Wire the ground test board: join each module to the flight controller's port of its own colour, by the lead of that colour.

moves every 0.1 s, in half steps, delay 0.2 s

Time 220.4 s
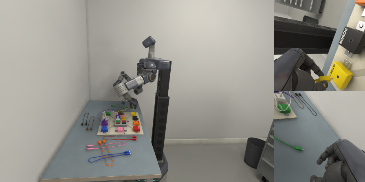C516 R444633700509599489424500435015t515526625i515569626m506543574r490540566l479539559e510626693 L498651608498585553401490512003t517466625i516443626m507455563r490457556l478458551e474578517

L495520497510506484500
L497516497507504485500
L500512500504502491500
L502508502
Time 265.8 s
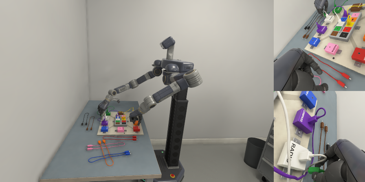C516 R420658580462592510476500403001t514534625i516557626m506545565r490543557l478541552e496598657 L505633494507599513588500452011t515472625i515435625m506456574r490460566l479461559e588541471

R538396486500492502500t502513496i502488496
R552402479499490504500t502515496i502486495m500500499l500500499
R566414472499486506500t502517495i503484494
R582434463498482508500t502519494i503482493e497484514
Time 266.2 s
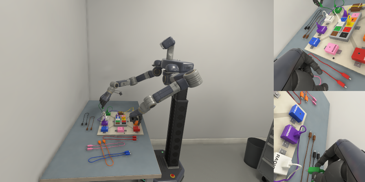C516 R427636577460591507481499402001t514534625i516557626m506545564r490543556l478542552e493591664 L505633494507599513588500452011t515472625i515435625m506456574r490460566l479461559e588541471

R593460459498480510500t502520493i503480492e500494508
R598490456498478510500t503522492i503478491
R598520456498478510500t503516495i503484494
R586550462496480507500t503514495i502486495
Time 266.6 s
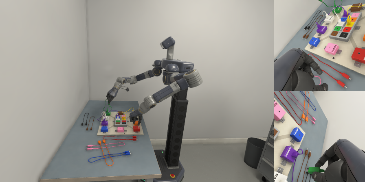C516 R442624570454589501493498400001t514535625i516557626m506545563r490543556l478542551e493588667 L505633494507599513588500452011t515472625i515435625m506456574r490460566l479461559e588541471

R573572467497484505500t503512497i502489497
R554588477497488503500t502512497
R536592487497492503500i502488496e530542494
R517576496500496502500
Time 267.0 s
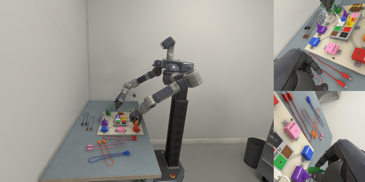C516 R462636559449585491509496401001t515535625i516558626m506545563r490543556l478542551e498598666 L505633494507599513588500452011t515472625i515435625m506456574r490460566l479461559e588541471

R508554500500498500500
R504528501
hold
hold
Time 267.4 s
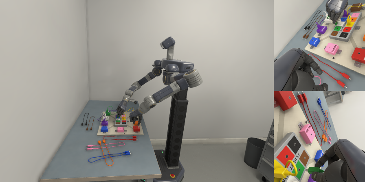C516 R466652558448585490512495401002t515534625i516557626m506545563r490543556l478542551e503605665 L505633494507599513588500452011t515472625i515435625m506456574r490460566l479461559e588541471

R502498502
hold
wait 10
Rt500513496i502489496
hold
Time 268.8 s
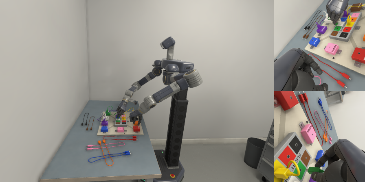C516 R466652558448585490512495401002t515534625i516557626m506545563r490543556l478542551e504606665 L505633494507599513588500452011t515472625i515435625m506456574r490460566l479461559e588541471

hold
hold
R502500502500500502500
R503508505495498505500
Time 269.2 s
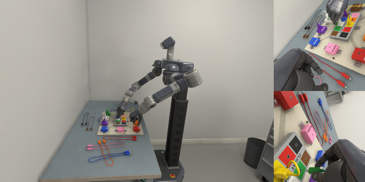C516 R466652558448585490512495401001t514535625i516557626m506545563r490543556l478542551e504606665 L505633494507599513588500452011t515472625i515435625m506456574r490460566l479461559e588541471

R505516507492498510500
R505516507492498510500
R505514503492498508500
R502510502
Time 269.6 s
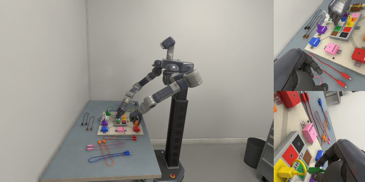C516 R466654558444582486513492401001t514535625i516557626m506545563r490543556l478542551e507608666 L505633494507599513588500452011t515472625i515435625m506456574r490460566l479461559e588541471

R500508500
R498506500
R498506500
R500506502
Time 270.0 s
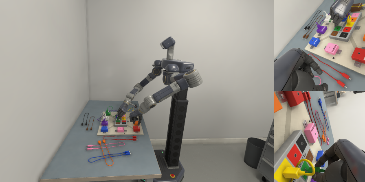C516 R466657558442580483514490402001t514535625i516557626m506545563r490543556l478542551e510611667 L505633494507599513588500452011t515472625i515435625m506456574r490460566l479461559e588541471

R501508504
R501508506t503513496i502487496
R501506504t503515495i502485495
Rt503516494i502483494
